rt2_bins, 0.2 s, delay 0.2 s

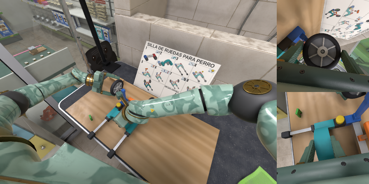R 350 221 88, 15 57 -81, 97 -25 0, 39. L 493 315 119, 28 -91 -29, 48 -13 87, 98. Base. Head 22 50. Camera 134 29 599, 59 24 -77, 38 -93 0

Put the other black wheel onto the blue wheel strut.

0 128 128 128 128 128 128 187 127 125 128 128 128 128 51 128 128 128 128 128
